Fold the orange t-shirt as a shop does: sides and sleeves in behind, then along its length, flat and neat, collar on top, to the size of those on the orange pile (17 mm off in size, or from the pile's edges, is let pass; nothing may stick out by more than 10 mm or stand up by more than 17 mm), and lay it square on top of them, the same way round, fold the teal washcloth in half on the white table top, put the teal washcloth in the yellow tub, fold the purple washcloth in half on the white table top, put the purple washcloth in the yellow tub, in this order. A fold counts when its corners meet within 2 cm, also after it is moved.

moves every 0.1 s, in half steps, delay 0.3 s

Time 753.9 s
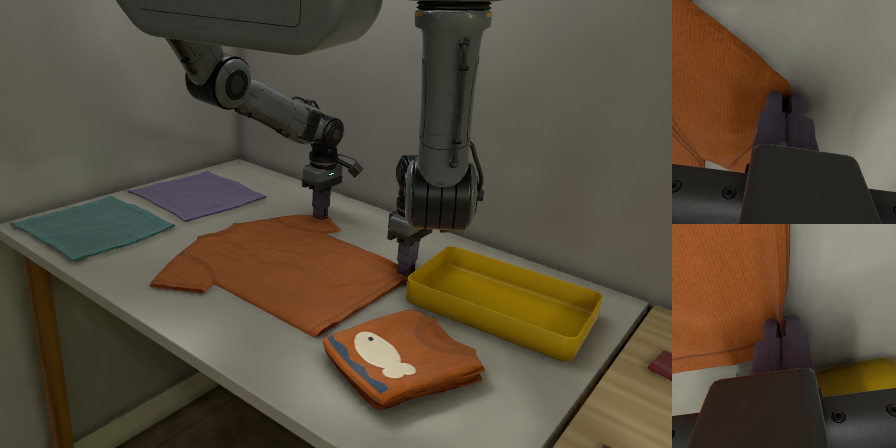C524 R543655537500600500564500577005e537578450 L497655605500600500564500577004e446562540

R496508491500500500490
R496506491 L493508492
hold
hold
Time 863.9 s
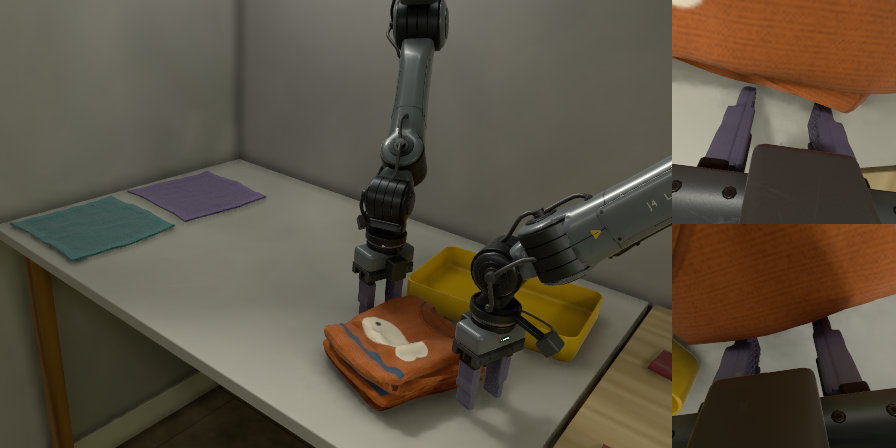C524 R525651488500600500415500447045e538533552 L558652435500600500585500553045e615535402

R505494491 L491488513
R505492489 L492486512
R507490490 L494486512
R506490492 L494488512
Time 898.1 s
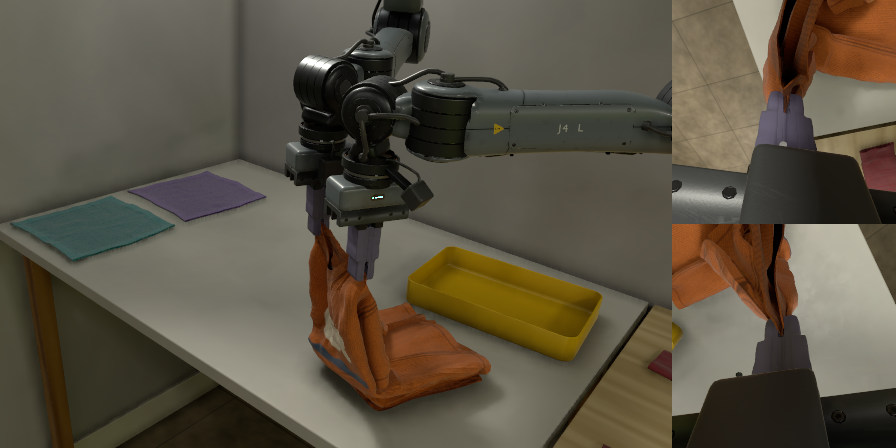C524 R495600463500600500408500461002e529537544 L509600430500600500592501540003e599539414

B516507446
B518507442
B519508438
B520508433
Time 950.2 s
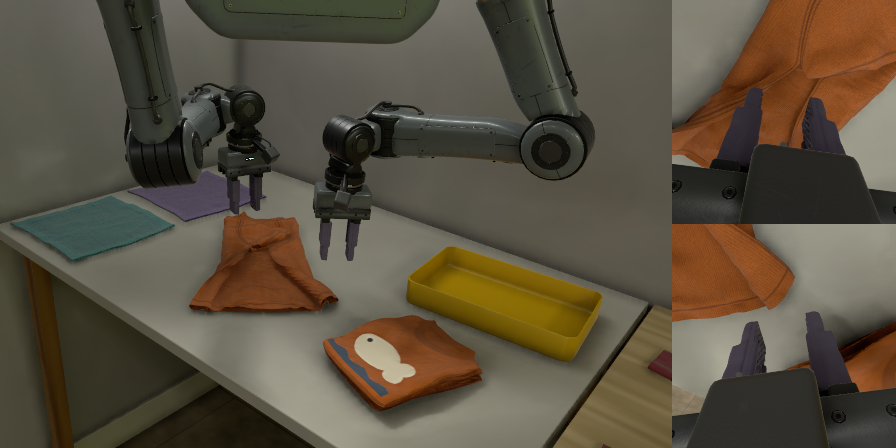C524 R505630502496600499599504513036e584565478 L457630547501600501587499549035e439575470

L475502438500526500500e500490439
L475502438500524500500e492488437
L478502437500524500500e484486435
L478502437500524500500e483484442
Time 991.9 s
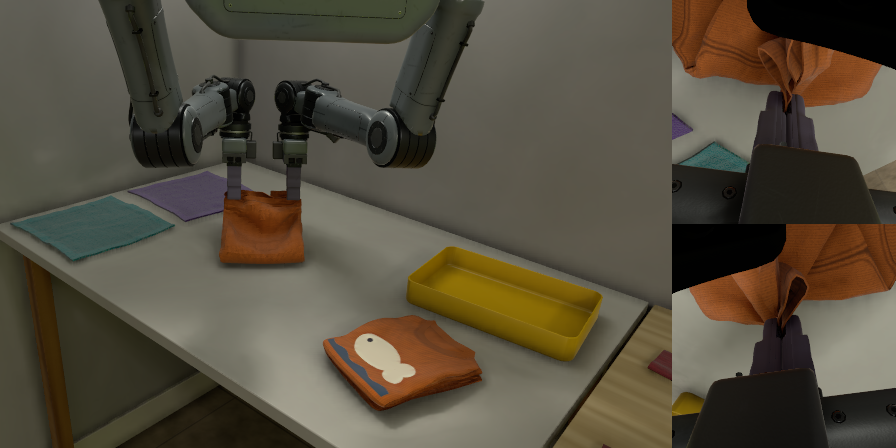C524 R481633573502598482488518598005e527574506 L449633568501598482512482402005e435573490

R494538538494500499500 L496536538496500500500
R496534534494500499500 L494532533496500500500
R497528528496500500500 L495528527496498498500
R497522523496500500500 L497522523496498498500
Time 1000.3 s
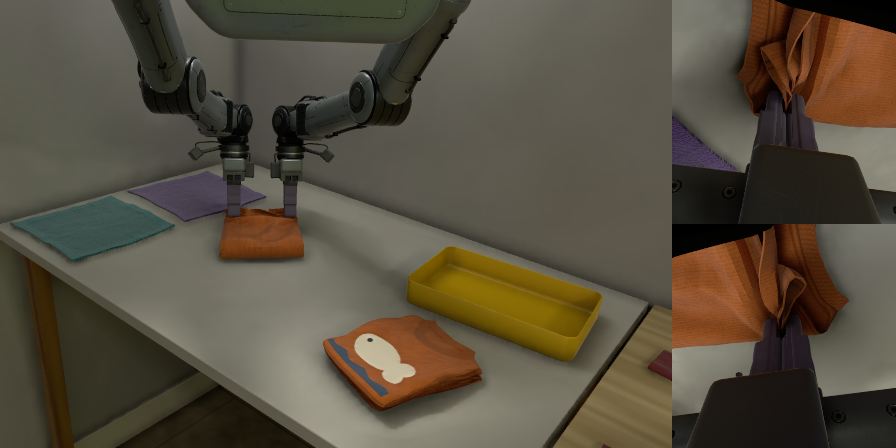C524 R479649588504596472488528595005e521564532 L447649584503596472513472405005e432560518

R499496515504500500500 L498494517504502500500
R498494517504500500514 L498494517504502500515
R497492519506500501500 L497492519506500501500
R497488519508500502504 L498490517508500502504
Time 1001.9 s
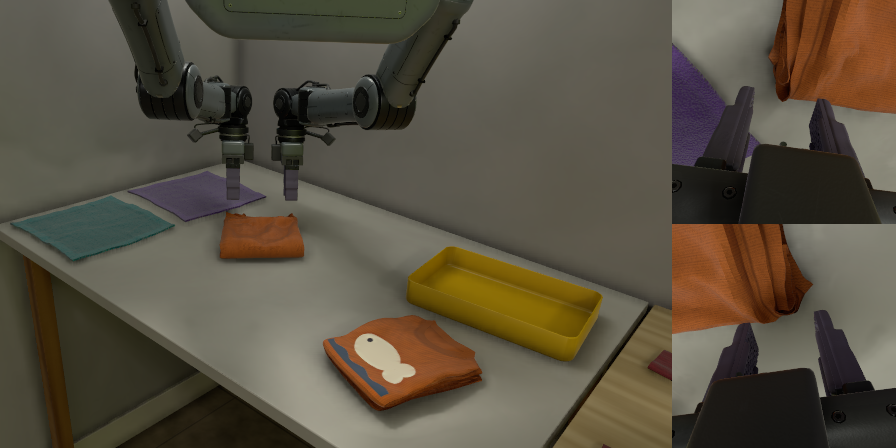C524 R479640595502598483488518598048e522566530 L446640591502598483512483402048e431562515

R500502500 L500502500
R500506500 L500504500500500500503
R500510500 L501508498
R501514498500500500504 L502514496502500501504
R501518498502500501500 L502518496
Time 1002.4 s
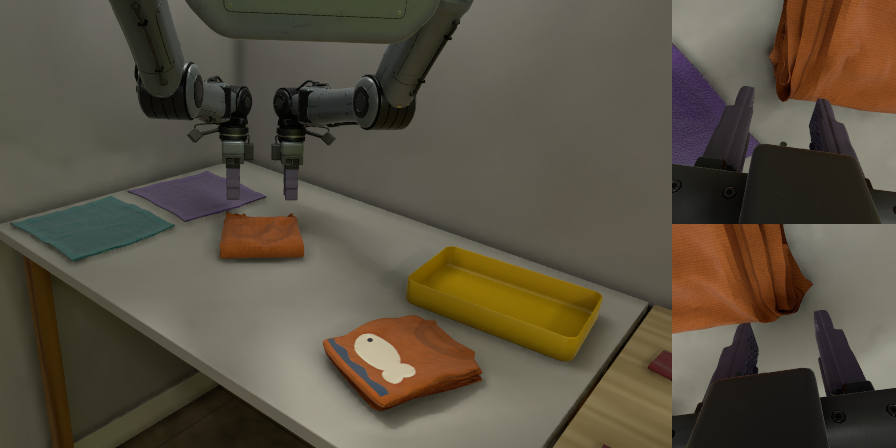C524 R479640596502598483488518598048e522565530 L446640591502598483512483402048e431562515

R502522496502500501506 L501522494
R504524497 L500524496
R501526498503500499500 L501526498503500499500
R500526500 L502526501
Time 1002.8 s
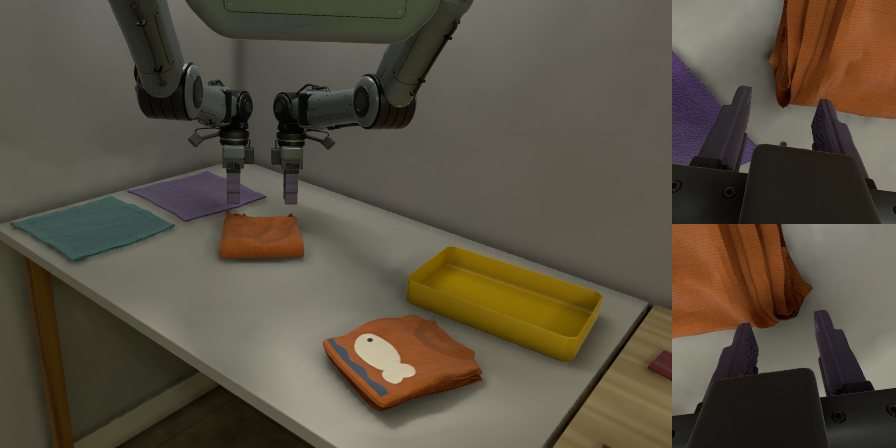C524 R479643595502599483488517598048e523565530 L446643591502599484512483402052e430562515

R501526498 L501526498500500500503
R500524500 L501524498
R500522500 L500522500
R500520500 L500520500
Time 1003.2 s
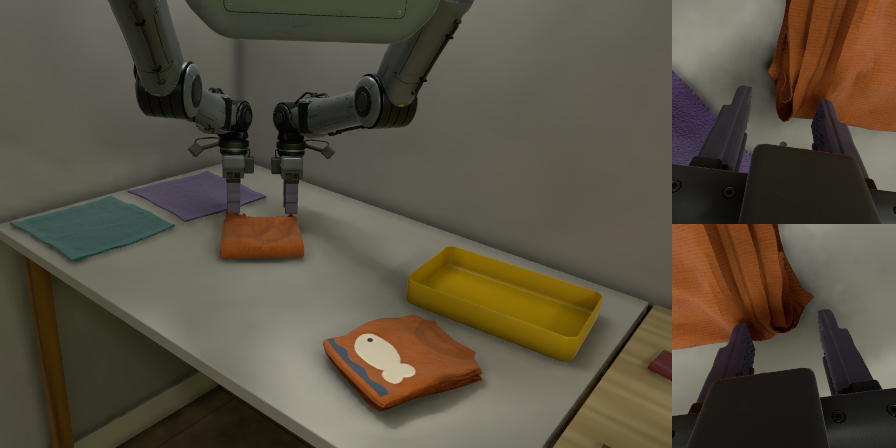C524 R479649595503599484488516598054e523565531 L446648590502599484512484402052e430562516

R500516500 L500516500
R500510500 L500510500
R498506499 L500506500
hold
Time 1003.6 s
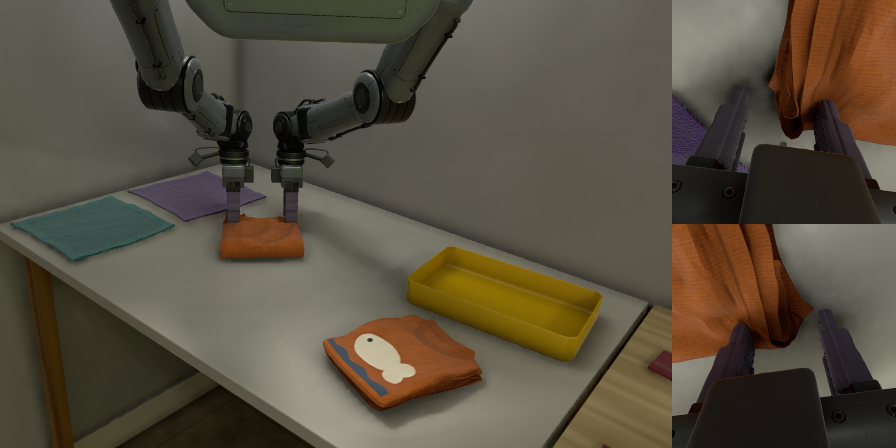C524 R479654595503599484488516598054e522563534 L446654590502599484512484402055e430560519

hold
R499506497499500502494 L501504498500500500495
R501504494497500501500 L501504494497500501500
R500502491494500499490 L501504489496500500489
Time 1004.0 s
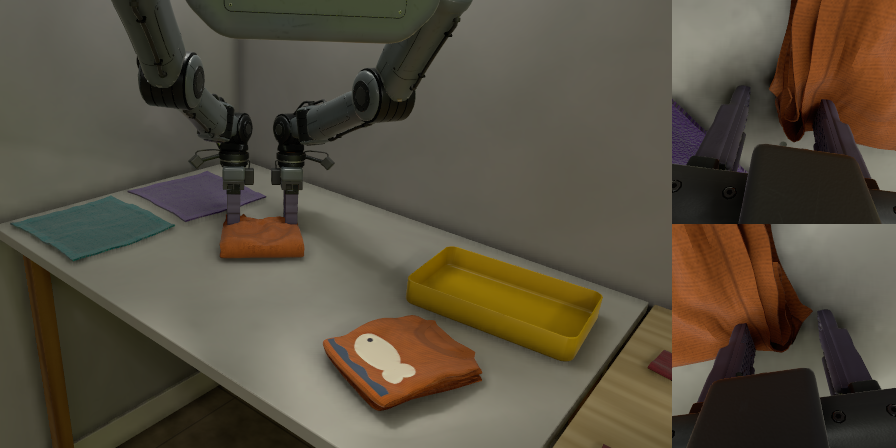C524 R479654595503599485488516598053e522563534 L446654590502599484512484402054e430559520

R501502489492500498500 L502504487494500499500
R500502487494500499490 L502502487494500499494
R502502487494500499500 L502504487494500499500
R503502490494500499492 L501506489494500499495
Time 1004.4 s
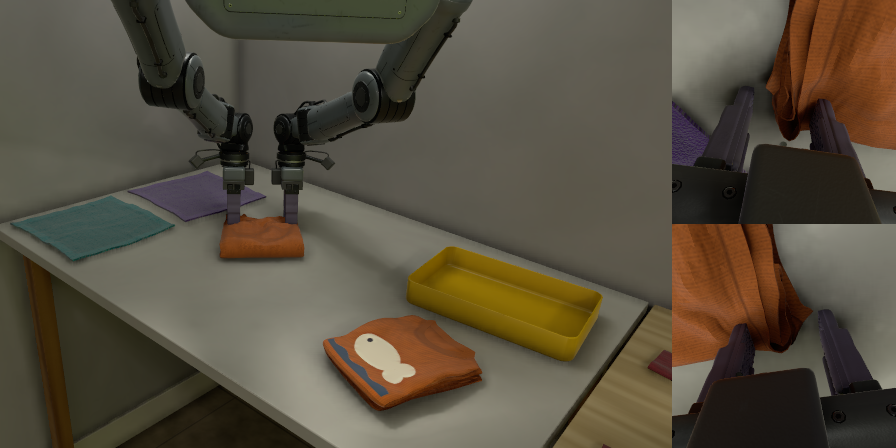C524 R479654594503598482488518598044e522563535 L446655589502599483512483402043e430559520

R503504490494500499500 L500506487491500500500
R501504489494500499495 L501506485491500500492
R502504487494500499500 L502506483494500499500
R502504487494500499494 L502506483494500499494
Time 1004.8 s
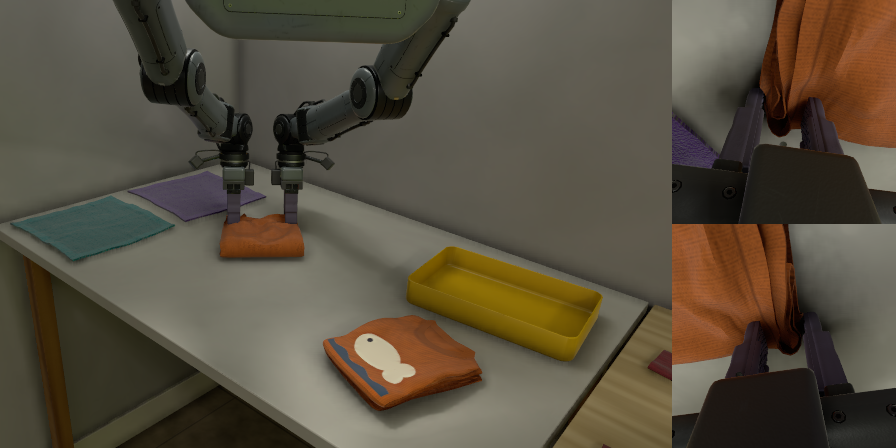C524 R479655593503598479488522597031e521562535 L447655588502598480512479403033e431557522

R502504487494498499500 L501506485492500498500
R501504489494498499494 L502504487492500498494
R502504487494500499500 L501504485493500501500
R502502487494500499494 L501504485493500501493
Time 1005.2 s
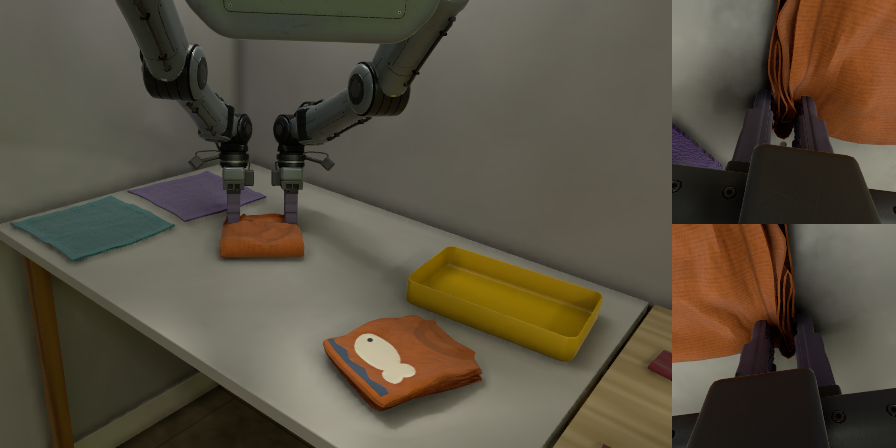C524 R479655591503597474488526596021e520561537 L447655587503597475512475404021e431556524

R503502490494500499500 L502504487494500499500
R503504490494500499495 L501504489494500499496
R502504492496500500500 L500506491494500499500
R502506492496500500495 L502506492496500500500
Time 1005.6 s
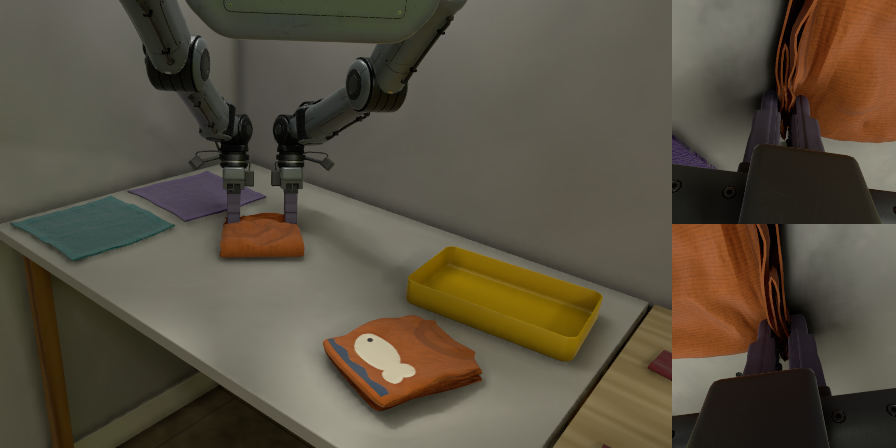C524 R480654590504595470488531594012e519559539 L447655585504595470512470406011e432552528

R501506494496500498495 L500504491
R501508494498500499500
hold
R501506494
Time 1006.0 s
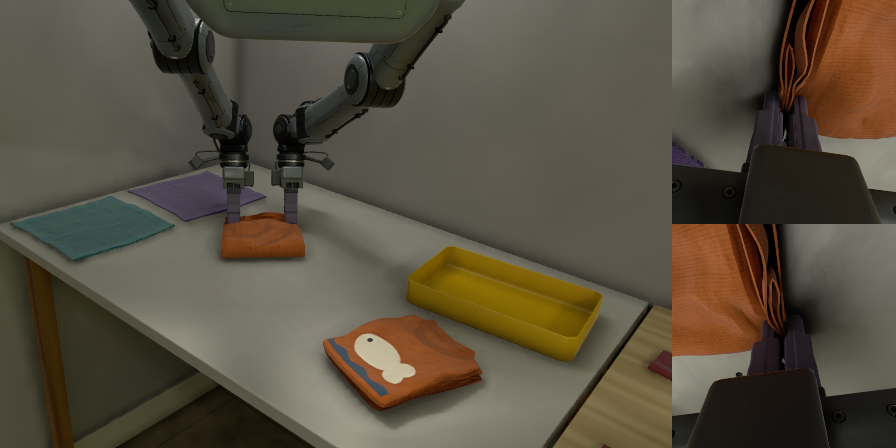C524 R480654590504594467488534593007e518558541 L447655585504594467512467407009e433546533

hold
R501506494
R501504494
hold
hold
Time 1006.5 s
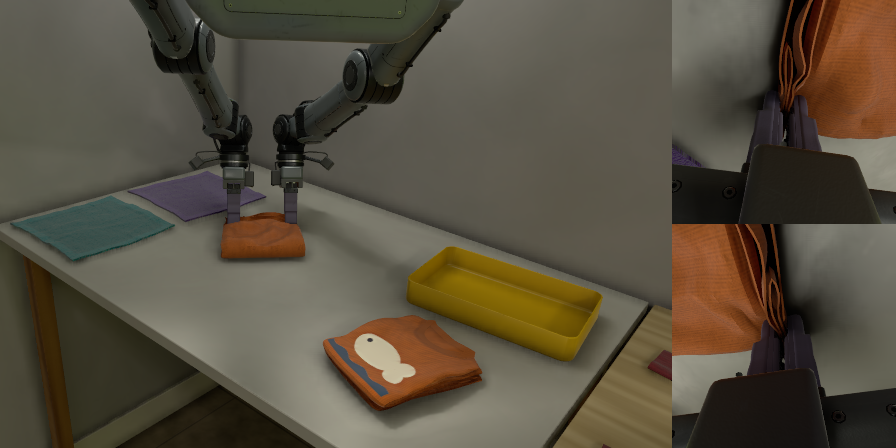C524 R480654590505594466488535593007e518557542 L447655584504594467512466407009e433546533

hold
hold
hold
R503508495
hold
R501506494
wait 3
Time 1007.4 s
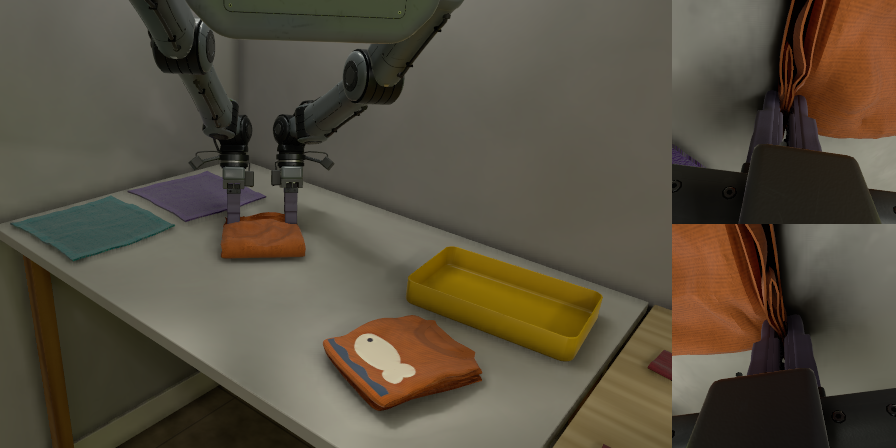C524 R480654589505594466488535593007e518557542 L447655584504594467512466407009e433546533

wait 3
R503504495
hold
R501506494
hold
hold
R501508494
hold
R501506494
hold
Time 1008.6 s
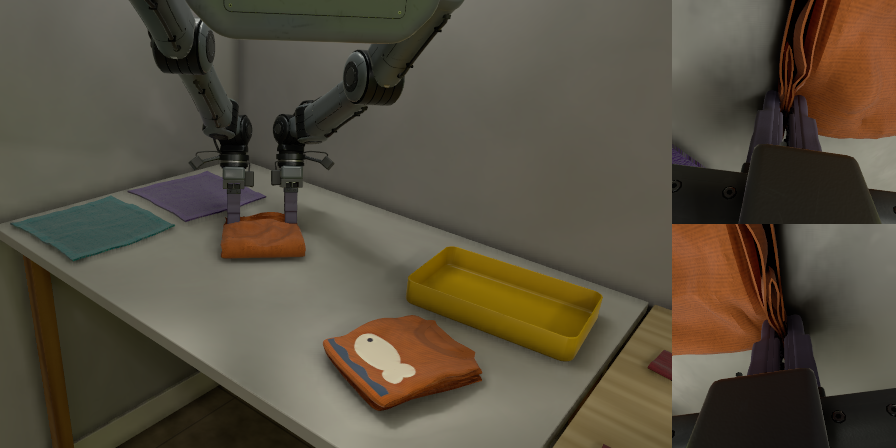C524 R480654589504594466488534593007e518557541 L447655584504594467512466407009e433546533

hold
hold
hold
hold
R501508494
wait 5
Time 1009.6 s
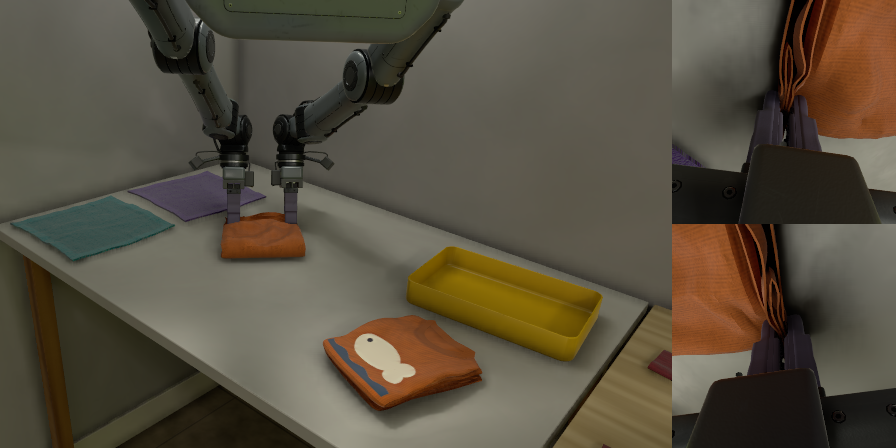C524 R480654589505594466488535593007e518557542 L447655584504594467512466407009e433546533

R501506494
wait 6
R501508494
hold
hold
hold
R501504494 L500502496e505510491
R502500492502500501500 L500500496e504528475
R502494492504500500500 L501494494503500499500
R502486492506500501500 L500486491504500500500
R502478492506500501500 L498476490506500501500
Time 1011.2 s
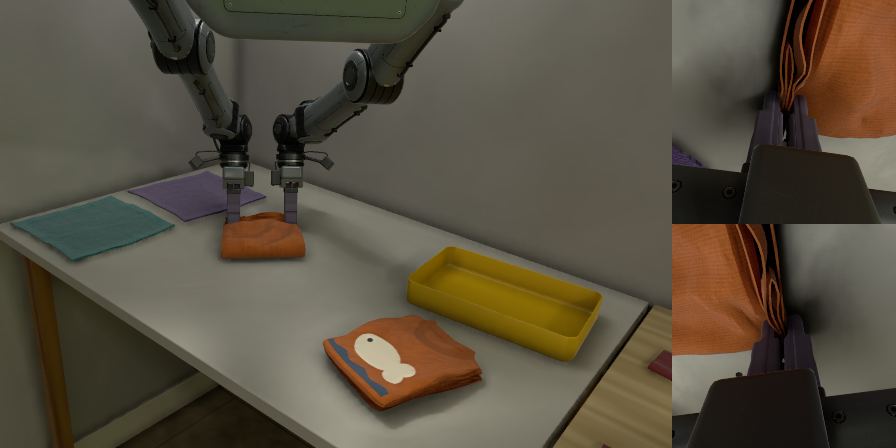C524 R480654589504594466488534593007e518558540 L447654584504594467512466407008e433549530

R503470490508500502500 L501468494508500502500
R503462490509500500500 L502462492508500502500
R503460486509500500500 L502458487509500500500
R502458483508500502500 L501456485509500500500
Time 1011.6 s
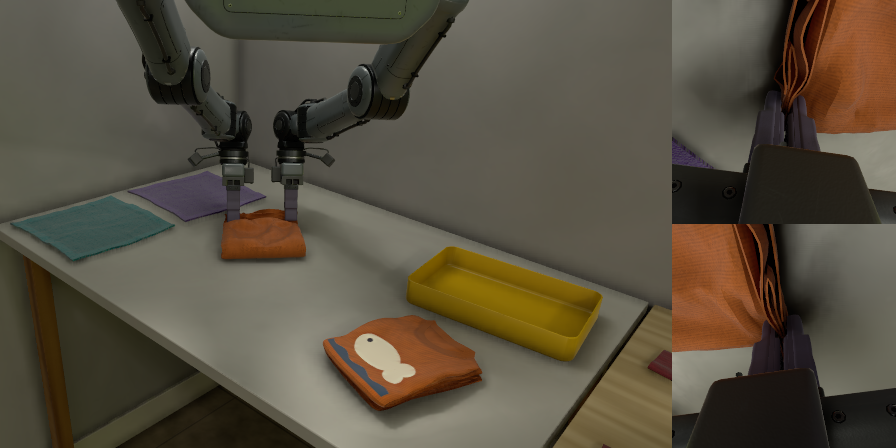C524 R480651588504595470488531594006e520563534 L447651583504595469512469406007e433559520

R503460481506500501500 L502456483508500502500
R504460479506500501500 L503458481508500502500
R502462479509500500500 L502460479508500502500
R502464474509500500500 L502464474508500502500
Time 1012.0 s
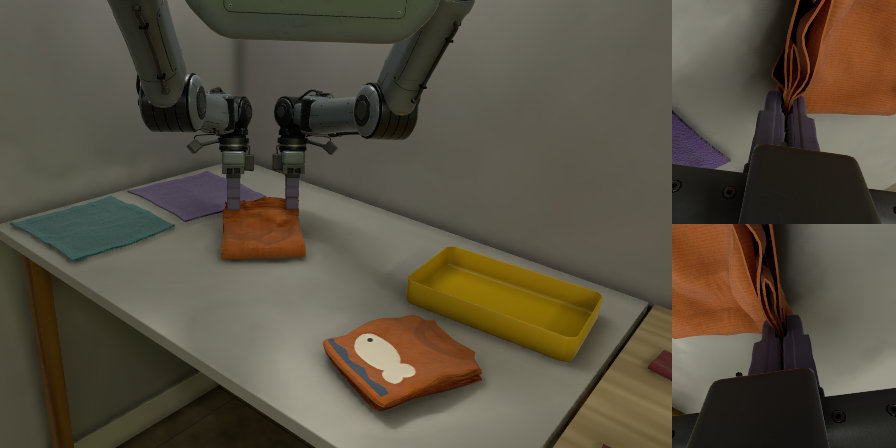C524 R480642585503597476488524596006e523569522 L447642580503597476512475404007e433567507

R505466473508500502500 L503464472509500500500
R504466471510500503500 L505464473511500501500
R505468469511500501500 L504468471511500501500
R504470466509500500500 L503470468508500502500
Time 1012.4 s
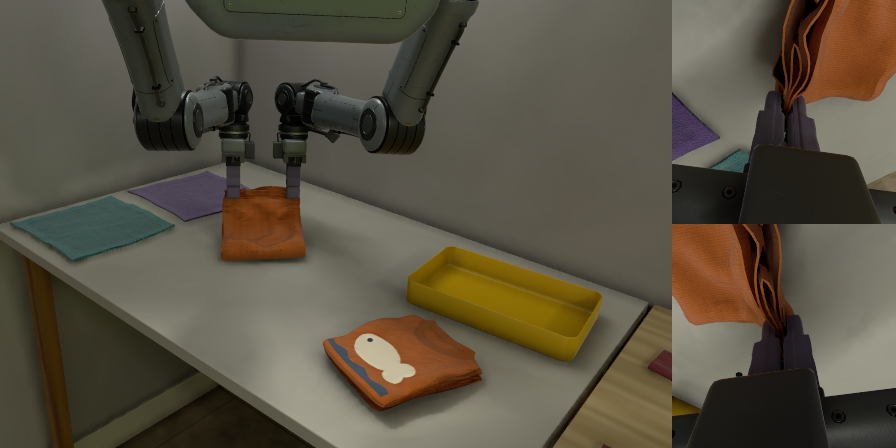C524 R481632579502599484487517598006e526573510 L448632575502599483513483402007e434572494

R503472468509500500500 L505470469508500502500
R503472468508500502500 L505470469509500500500
R507474465508500502500 L504474466508500502500
R504478466506500501500 L504478466506500501500
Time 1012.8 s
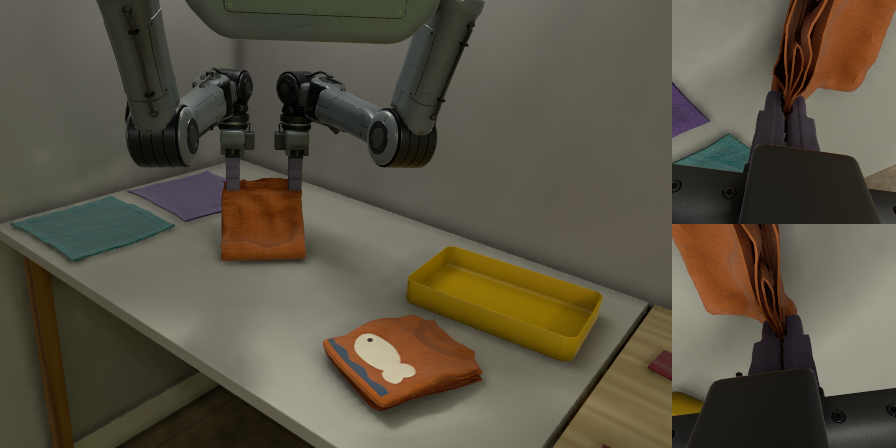C524 R482625572501600491487509599006e530575501 L449625568501600491513491401007e434575483

R504482471504500500500 L504480471504500500500
R503484477504500500500 L502484479504500500500
R503488481504500500500 L502488483504500500500
R502492487 L502492487
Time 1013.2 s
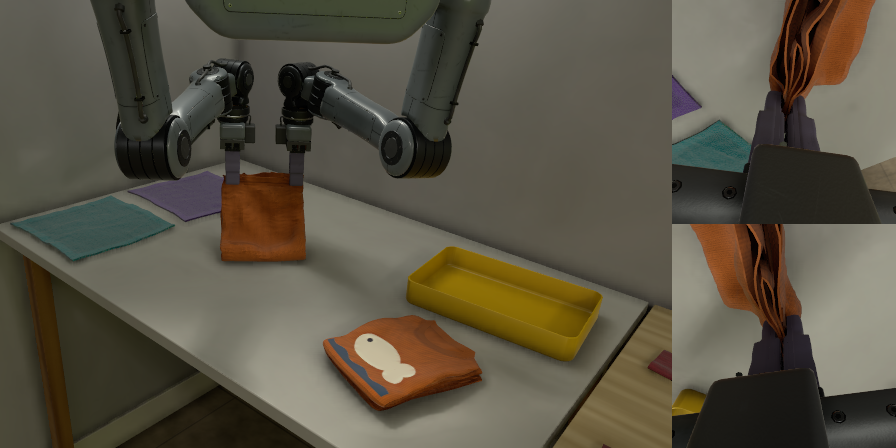C524 R483619565500600497487503599006e535576494 L450619561501600497513497401007e433576474

R501496494 L502496492
hold
R500500500
hold
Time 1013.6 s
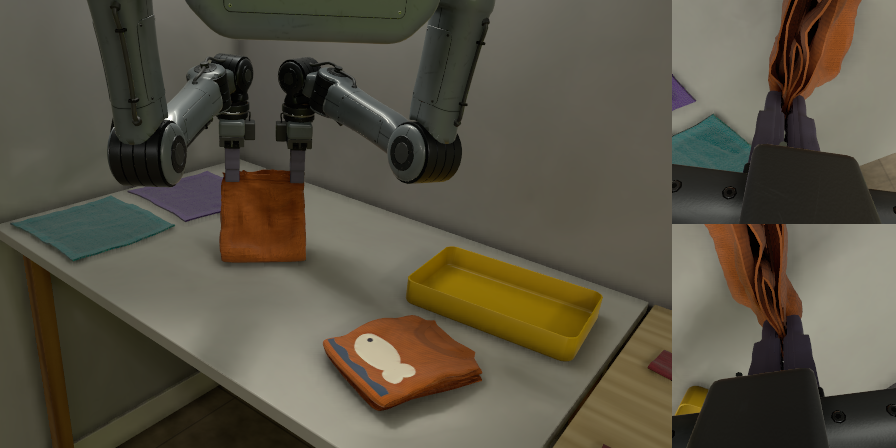C524 R483617561500600500487500599006e537576491 L450617557501600499513499401007e432576471

hold
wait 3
R500498500502500501500 L500498500
R500490500e504492500 L500492500e489492499
R500480500e502478501 L500480500e489480499
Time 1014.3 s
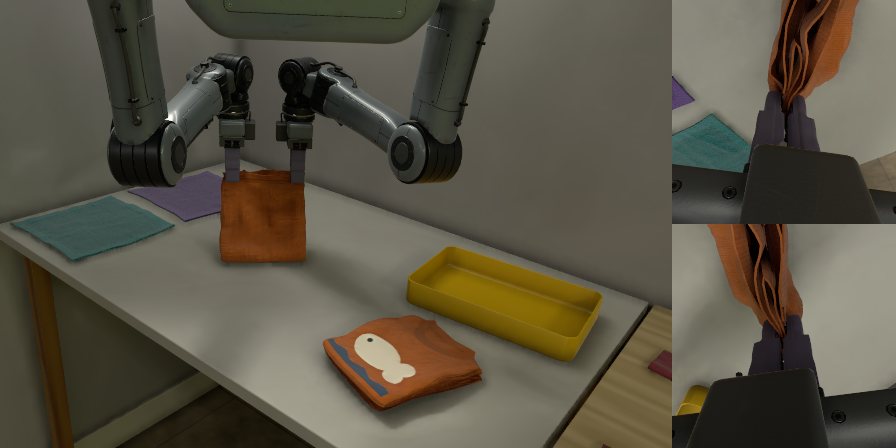C524 R483617561500600499487501599006e537576491 L450617557501600499513499401007e432576470

R499468502e501466503 L499468502e496466500
R499456502e499460502 L499456502e500460500
R500448500e496458500 L500448500e502458501
R500452500e497458501 L500452500e502458501
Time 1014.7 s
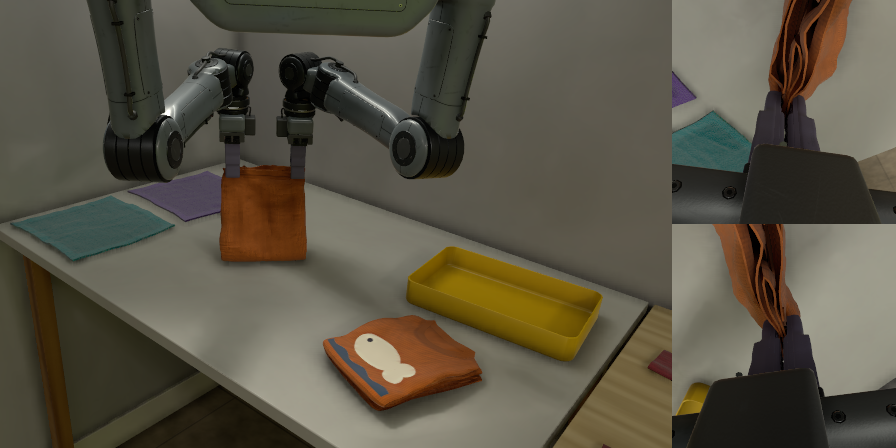C524 R483612561500600500488500599006e537572491 L450612557501600499513499401007e431572471

R501456498e500458500 L500456500e502458501
R500458500e500458500 L500458500e500458500
R500460500e499458502 L500460500e500458500
R500462500e502460501 L500462500e500458500
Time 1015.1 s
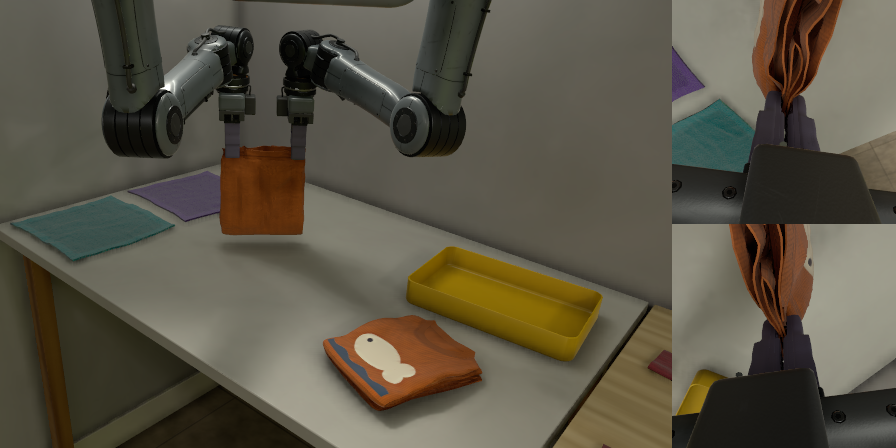C524 R483601561500600500487500599006e537563491 L450601557501600499513499401007e431563471

R500462500e502460501 L500460500e500460500
R500460500e500460500 L500460500e498460499
R500458500e499460502 L500460500e500460500
R500460500e500460500 L500460500e500460500
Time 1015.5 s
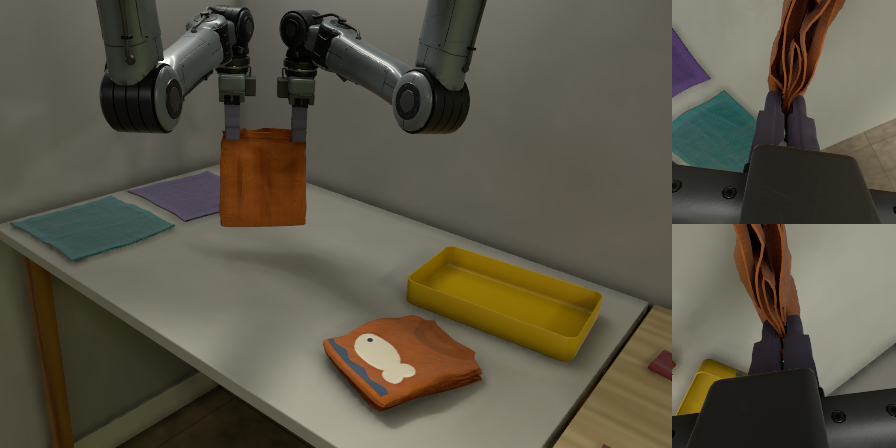C524 R483594561500600500488500599006e537556491 L450593557501600499513499401007e431556471

R500462500e500460500 L500460500e500460500
R500460500e500460500 L500460500e500460500
R500464500e502460501 L500466500e498460499
R500476500e505462503 L500476500e496462498
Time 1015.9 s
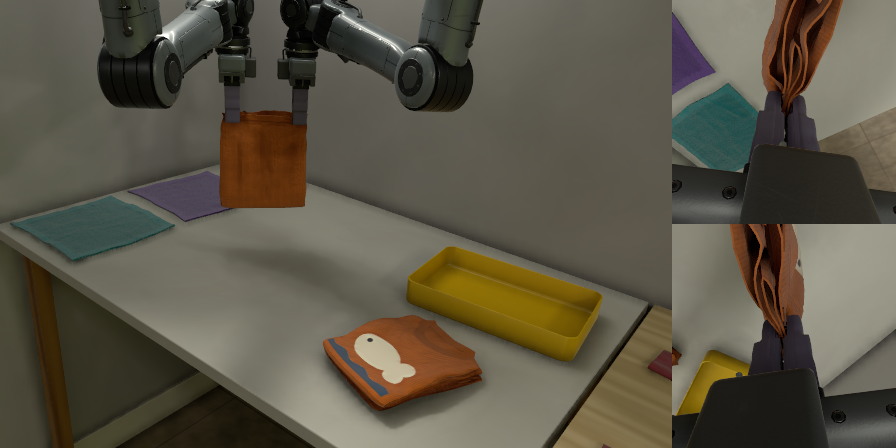C524 R483584561500600500487500599006e537544491 L451583557501600499513499401007e431545471

R500490500 Le496478498
L500498500
hold
L499496502502500501500
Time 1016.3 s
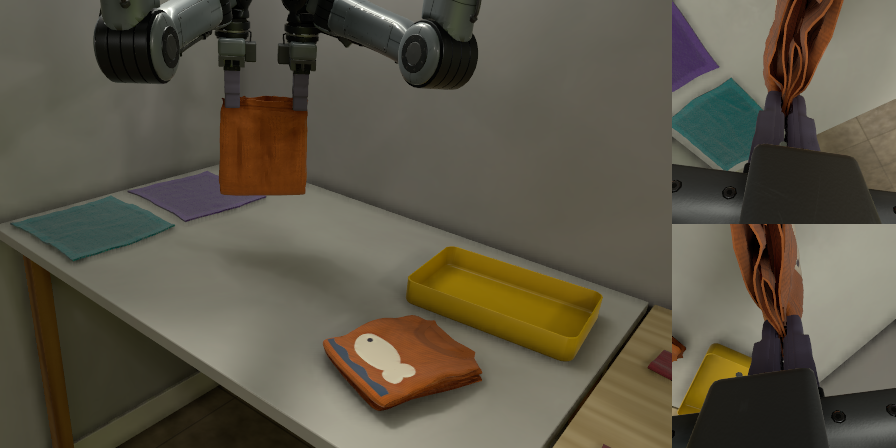C524 R483578561500600500488500599006e538537491 L450578557500600499513499401007e431537471

hold
hold
hold
B499500503
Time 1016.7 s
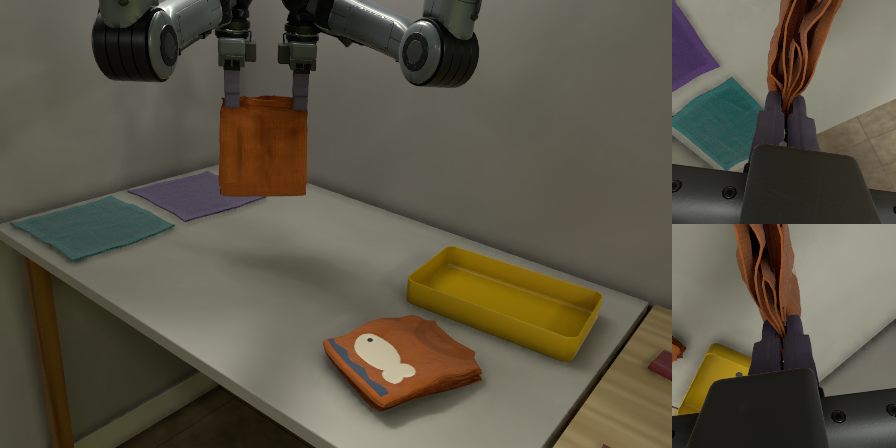C524 R483578561500600500487500599006e537537491 L450578557500600500513500401007e430537471

B498499507
L501500498 B496498513
B494497519
B492496524
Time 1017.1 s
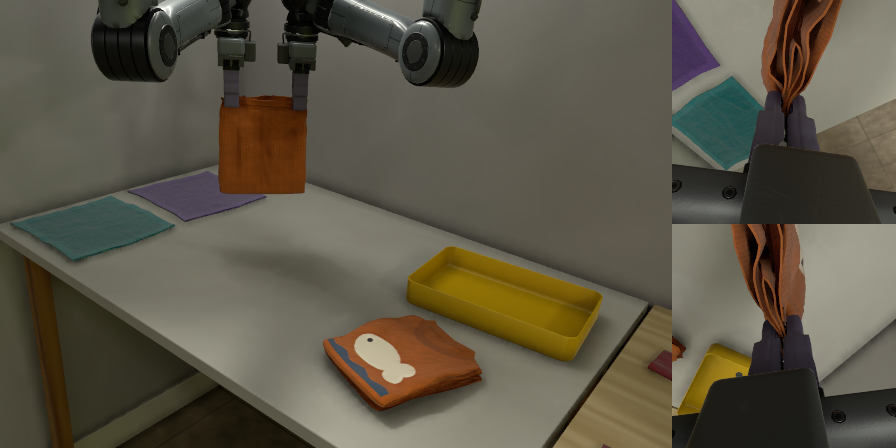C524 R483578561500600500487500599006e537537491 L450578557500600500513500401007e430538470

B491495529
B489494535
B488493540
B486492545
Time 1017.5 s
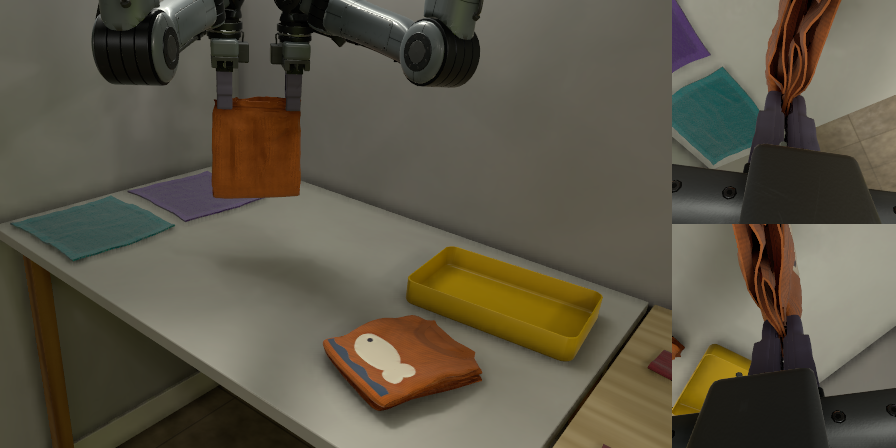C524 R479578558500600500481500598006e538537492 L447578552500600500520500402007e432538465

B485492550
B483491554
B482490558
B481489562
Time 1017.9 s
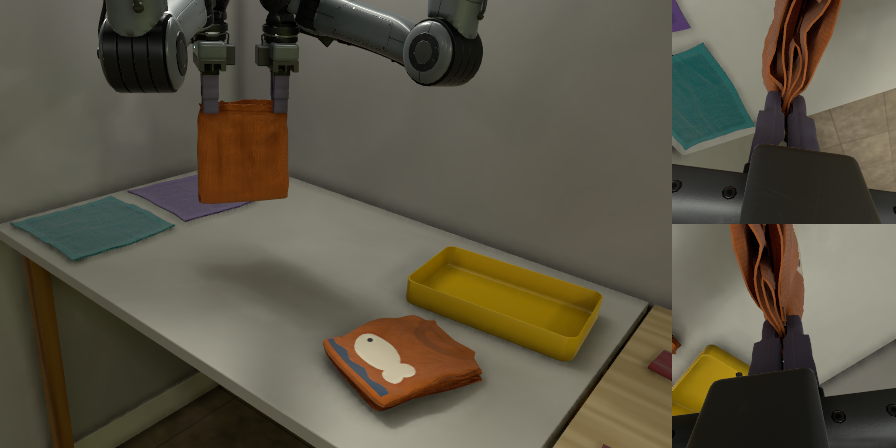C524 R473578551500600500468500595006e540537493 L441578541500600500532500405007e438538454

B480488566
B479488569
B478487572
B478487575
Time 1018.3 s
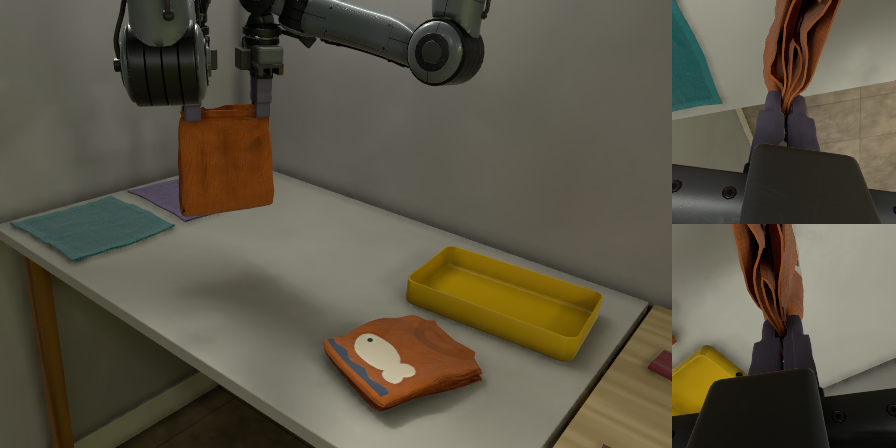C524 R464578539500600500449500586006e541537496 L435578522500600500551500414007e451537435

B477486577
B476486580
B476486581
B475485583
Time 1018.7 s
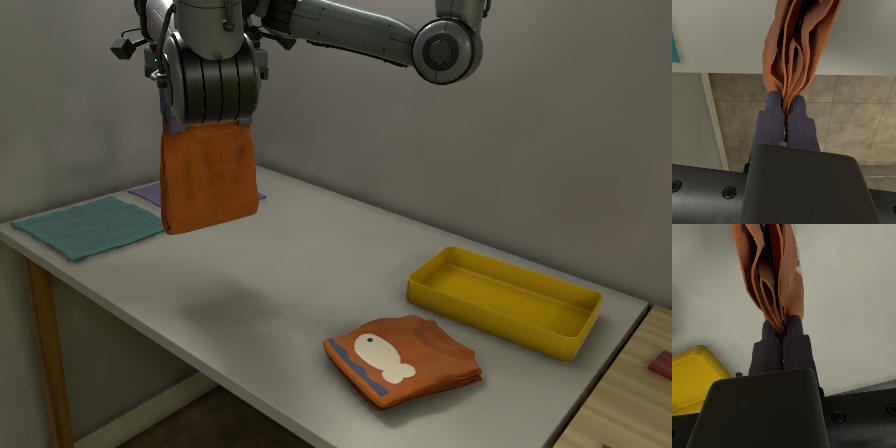C524 R457578524500600500431500572006e543537500 L433578501500600500570500428007e469537419

B475485583
B475485584
B475485584
B474485584
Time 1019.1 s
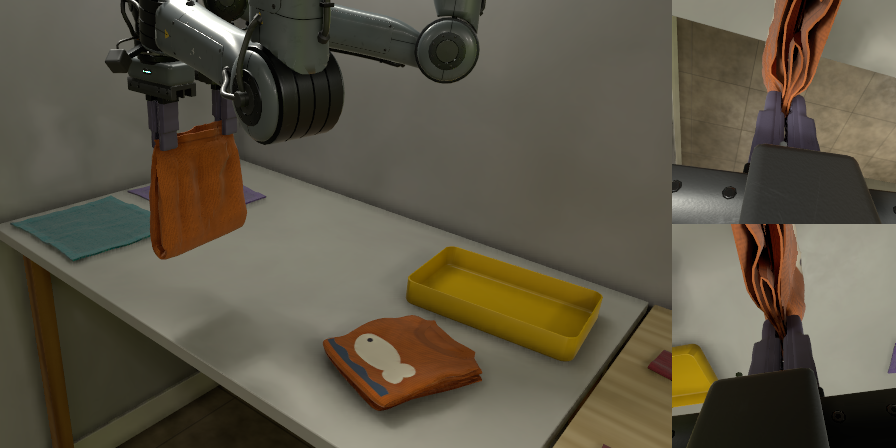C524 R454578508500600500416500555006e543537503 L436578480500600500584500445007e486537410

B474485584
B475485583
B476485581
B476485579
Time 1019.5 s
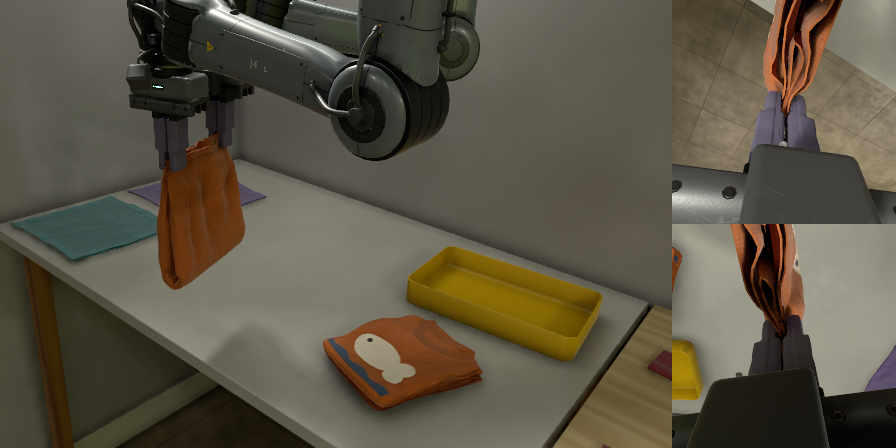C524 R456578489500600500405500532006e542537507 L445578458500600500595500469007e511537403

B477486577
B478487575
B478488572
B479488569
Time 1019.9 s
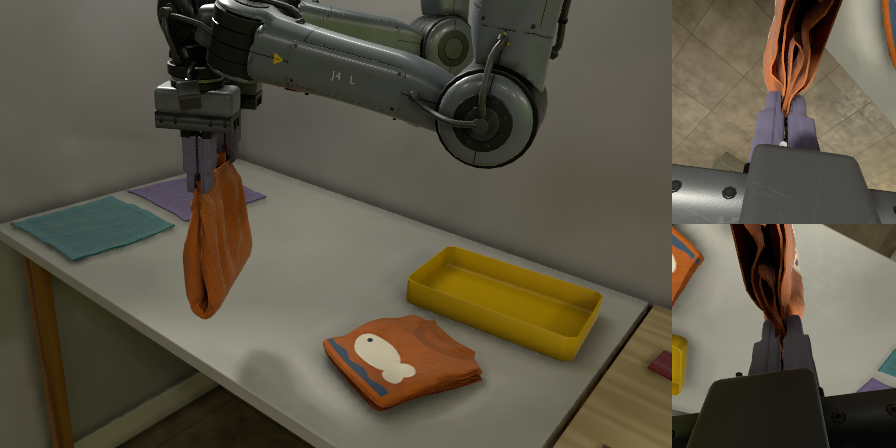C524 R462578470500600500400500504006e540537512 L461578437500600500600500496007e543537403

B480488566
B481489562
B482490558
B484491554
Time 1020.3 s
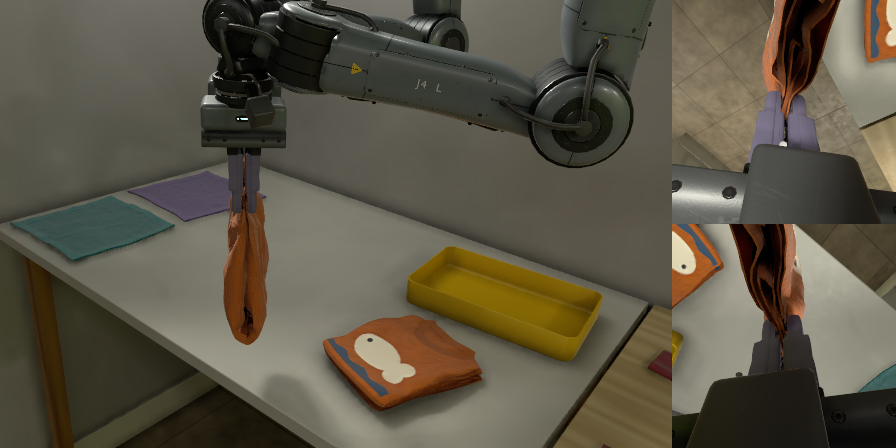C524 R471578457500600500402500483006e538537515 L476578425500600500598500518007e564538409

B485492549
B487493544
B488493539
B489494535
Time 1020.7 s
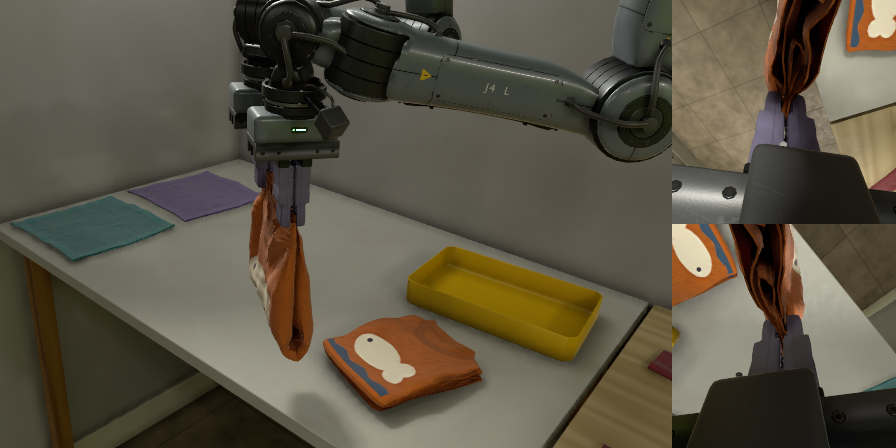C524 R478578449500600500405500468006e536537516 L489578418500600500595500532007e576537415

B491495530
B493496524
B494497518
B496498512
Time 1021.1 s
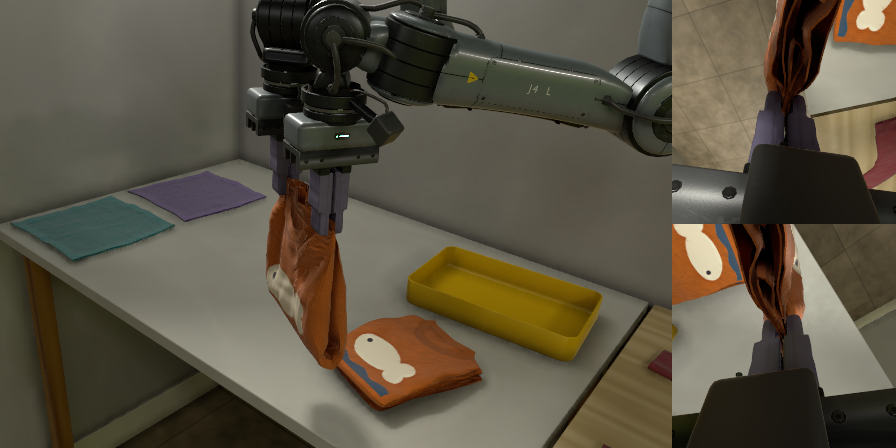C524 R485578444500600500410500457006e534537518 L499578414500600500590500543007e587537422

B498499507
hold
hold
hold
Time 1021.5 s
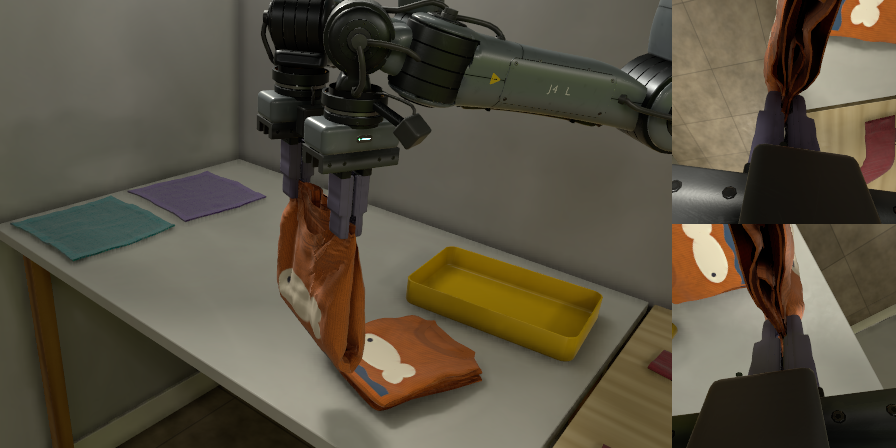C524 R488578442500600500412500452006e533537518 L504578413500600500588500548007e592538426

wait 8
L499502502
R501502503 L501504503
R499506506500498500500 L502506505
R500510509 L502508510
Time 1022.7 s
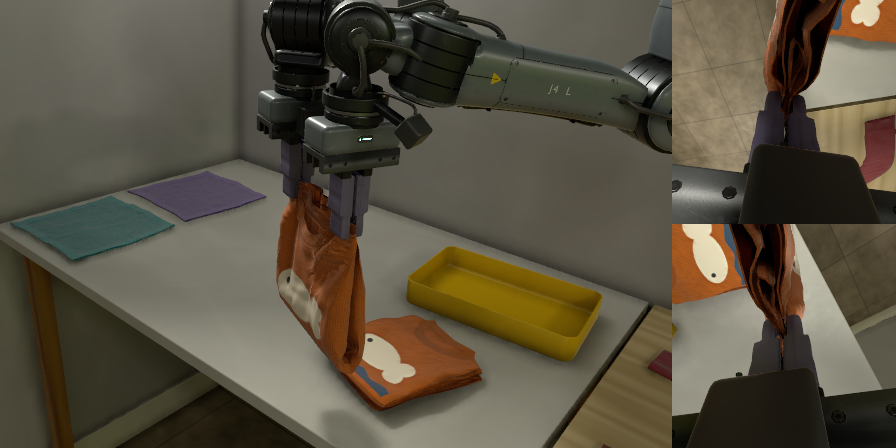C524 R488578442500600500412500452006e533537518 L504578413500600500588500548007e592538426

R501514512500498500500 L503512513500498500500
R500516513500496500500 L504516513500496500500
R502520514 L506520514500496500500
R503524515500496500500 L507524517500496500500
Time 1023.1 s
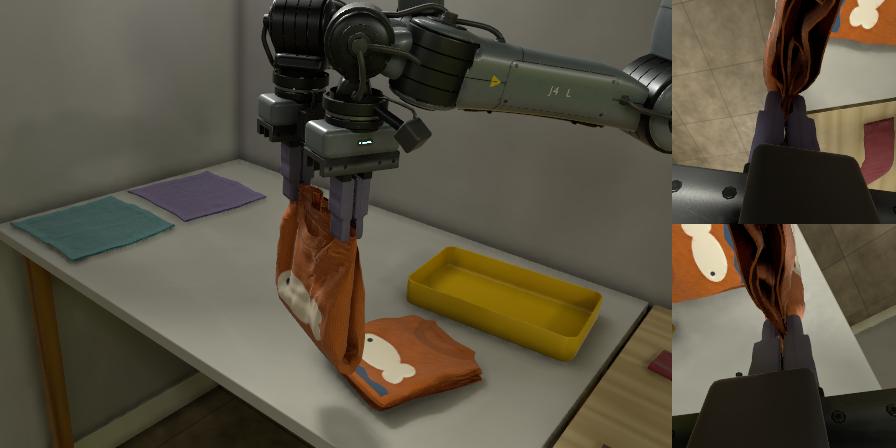C524 R488580444500600500413500451006e534537520 L504580415500600500588500548007e593538425

R504528518 L508528520500496500500
R504530518500496500500 L507530522
R505532521 L510532521500498500500
R508534520500498500500 L511534519500496500500
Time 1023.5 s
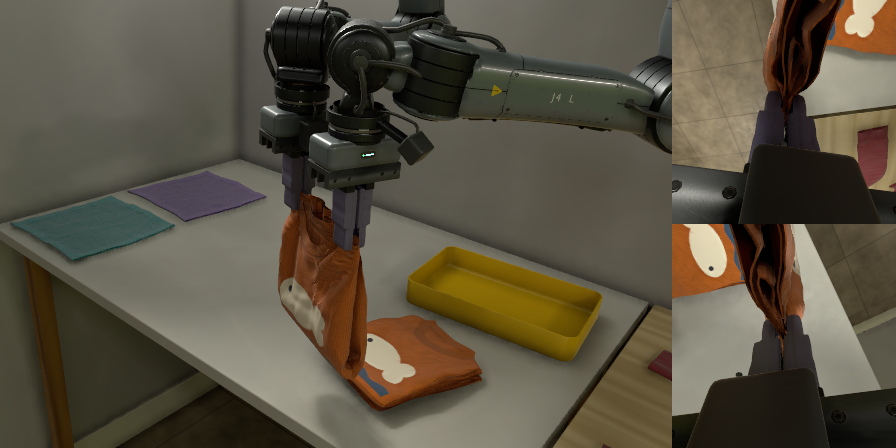C524 R489584447500600500414500449006e534537523 L505584418500600500586500551007e594538425

R511536517500498500500 L511536519
R512536515500498500500 L511536517
R513538514499498502500 L513538514498500504500
R513540509498500504500 L515540510497500505500
